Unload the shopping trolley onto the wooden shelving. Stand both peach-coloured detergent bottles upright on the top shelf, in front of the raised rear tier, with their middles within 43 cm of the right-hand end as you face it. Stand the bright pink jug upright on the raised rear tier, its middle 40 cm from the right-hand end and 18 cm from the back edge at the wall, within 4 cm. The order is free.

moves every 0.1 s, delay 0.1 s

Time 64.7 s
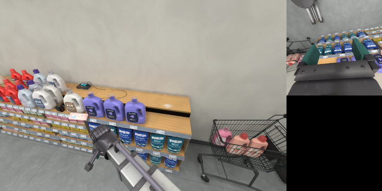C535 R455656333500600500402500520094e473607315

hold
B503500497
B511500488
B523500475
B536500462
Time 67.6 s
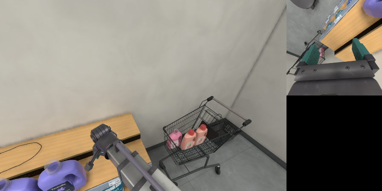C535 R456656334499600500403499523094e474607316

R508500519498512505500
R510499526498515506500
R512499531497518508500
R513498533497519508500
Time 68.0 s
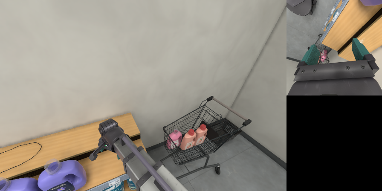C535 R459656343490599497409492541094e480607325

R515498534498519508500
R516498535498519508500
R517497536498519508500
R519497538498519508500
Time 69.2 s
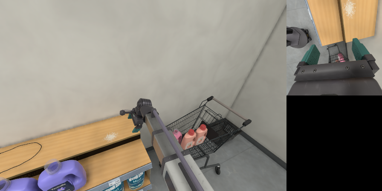C535 R487651389459591508472479594094e514607361

R539495541498519508500
R541494541498519508500
R544494540498519507500
R547495539498519507500
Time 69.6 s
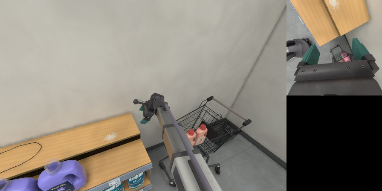C535 R503649406452586517500481598094e529607373

R549495538499518507500
R551495536499518507500
R552494534499517507500
R553494532499517506500
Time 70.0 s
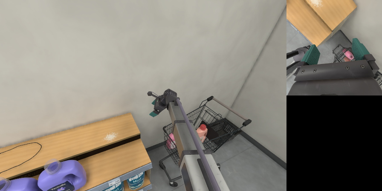C535 R523647420449582527525484595094e548607382

R553495530499516506500
R554495528499515506500
R555496525500515506500
R556496523500514505500
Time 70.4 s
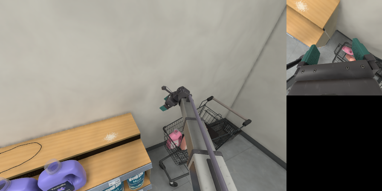C535 R544645432449578537546489588094e566607389

R557496521500514505500
R559496520500514505500
R560497518500514505500
R559497516499513504500
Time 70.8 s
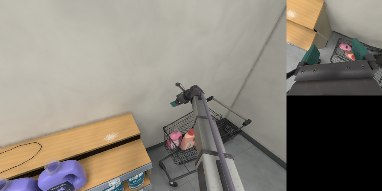C535 R567643440451574546563493578094e585607393

R560497514499512504500
R561497512500512503500
R562498510500512503500
R558498507500511503500
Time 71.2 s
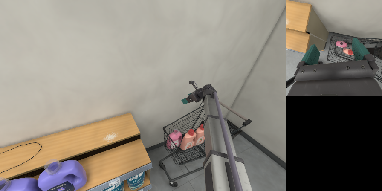C535 R591642445456572553575498566094e604607395

R553498505500509503500
R543499503500508502500
R534500502500506501500
R523500501500504500500
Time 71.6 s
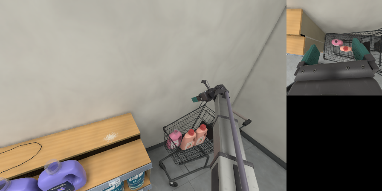C535 R609642446459571557582500558094e619607396

R515500500
R507500500
hold
hold
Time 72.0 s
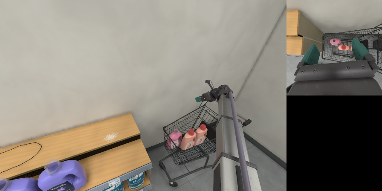C535 R614642447460571558583500556094e622607396

hold
R503500504
R507500508
R512500516
R516500522
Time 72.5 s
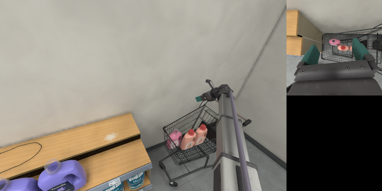C535 R616642450460571558583500556094e624607399

R518500524
R517500521
R512500515
R507500509
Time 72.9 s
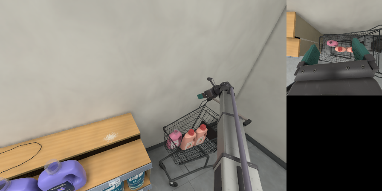C535 R622642458460571558583500556094e630607407

R503500504
hold
hold
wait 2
R500503500e499503499
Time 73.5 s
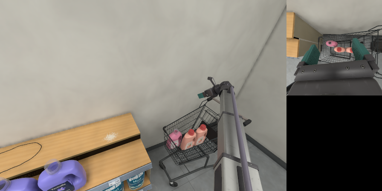C535 R623642459460571558583500556094e631607408

R500507500e500507499
R500511500e500511499
R500514500e500514499
R500517500e499518499
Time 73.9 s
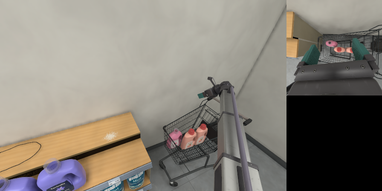C535 R623642459460571558583500556094e631607408

R500521500e499521500
R500524500e499523500
R500527500e499524501
R500530500e498524502
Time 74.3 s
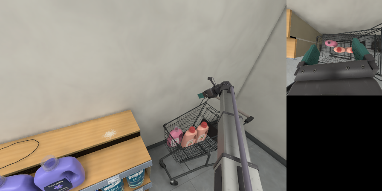C535 R623642459461571558583500556094e631607408

R500530500e498524502
R500529500e499524501
R500529500e499524500
R500528500e499524500
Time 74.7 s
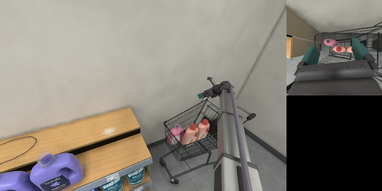C535 R623642459461572557583500556094e631607409

R500528501e499524500
R500528500e499524500
R500528500e499524500
R500528500e499524499
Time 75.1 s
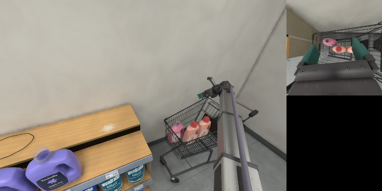C535 R623642459461572557583500556094e631607409

R500528500e499524500
R500529500e499524500
R500529500e499524500
R500529500e499524500
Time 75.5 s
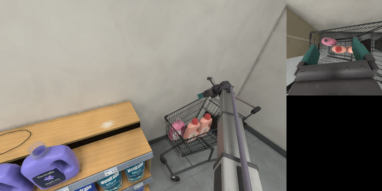C535 R623642459461572557583500556094e631607409

R500527500e500524499
R500528500e500524499
R500528500e499524500
R500529500e499524500
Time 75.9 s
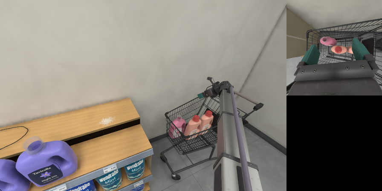C535 R623642459461572557583500556094e631607409

R500529500e499524500
R500529500e499524500
R500529500e499524500
R500528500e499524500
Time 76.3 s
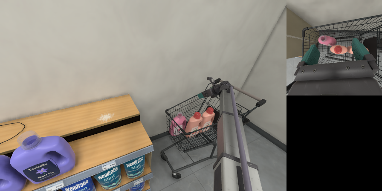C535 R623642459461573557583500556094e631607409

R500528500e500524499
R500528500e500524499
R500528500e500524499
R500528500e499524500
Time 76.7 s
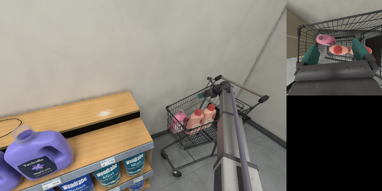C535 R623642459461572557583500556094e631607409

R500529500e499524500
R500528500e500524499
R500528500e500524499
R500528500e500524500
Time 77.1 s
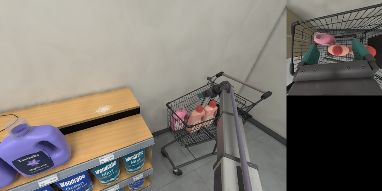C535 R623642459461572557583500556094e631607409

R500528500e499524500
R500528500e500524499
R500526500e500524499
R500523500e501524498
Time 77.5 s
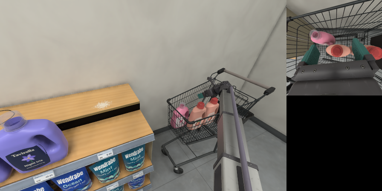C535 R623642459461572557583500556094e631607409

R500519500e501521498
R501514500e500515498
R501509500e500510499
R500505500e500506499
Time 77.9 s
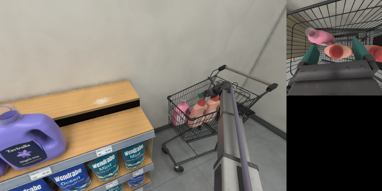C535 R623642459460571558583500556094e631607408

Re499503499
hold
R500500500
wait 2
R500501500
R500507500e500507499
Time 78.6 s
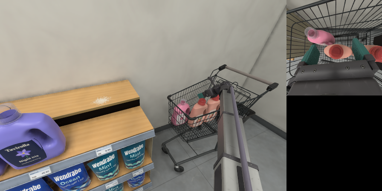C535 R623642459460571558583500556094e631607408

R500516500e500516499
R500524500e499522500
R500528500e499525500
R500528500e499525500
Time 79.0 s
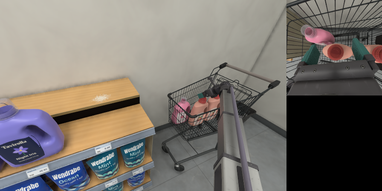C535 R623642459461571558583500556094e631607408

R500524500e500524499
R500516500e500518498
hold
hold
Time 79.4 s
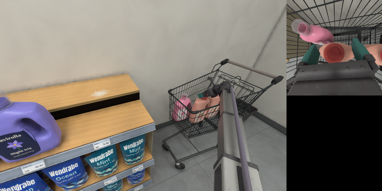C535 R623642459460571558583500556094e631607408

hold
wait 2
R500500498
R499500497500501500460
R499500498500501500460
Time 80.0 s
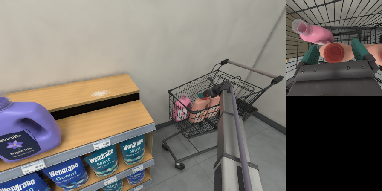C535 R623642459460571558583500556094e631607408

R499500500500500500460
R500500500500500500460
R500500500500500500460
R500500500500500500460
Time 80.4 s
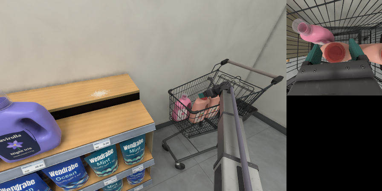C535 R623642458461571559583500556069e631607407

R500500500500500500460
R500500500500500500460
R501500500500500500490
R501500500500500500490
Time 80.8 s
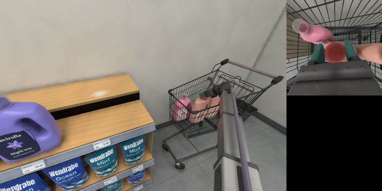C535 R623642458461571558583500556055e631607407

R501500500500500500490
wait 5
R500497500
R501493500e500493500
R500487500e501488500
R500481498e501484499
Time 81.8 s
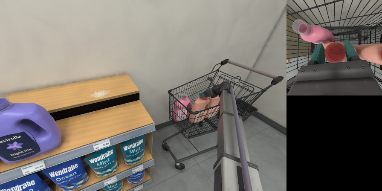C535 R623642458461571558583500556055e630607407

R501473496e502480496
R501470496e503477496
R501467497e502475496
R500466498e502476497
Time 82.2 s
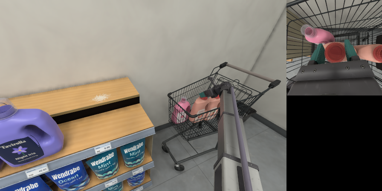C535 R623642458460570559583500556055e631607407

R501465498e502476496
R501465497e502476497
R500466497e501476497
R500467498e501476498
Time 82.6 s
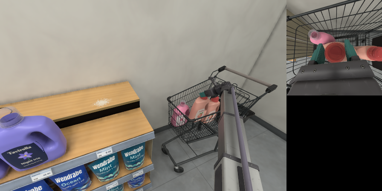C535 R623641458459569560583500556055e631607406

R500468498e501476499
R501466498e501476498
R500466497498500498500e501476497
R500466497e501476498
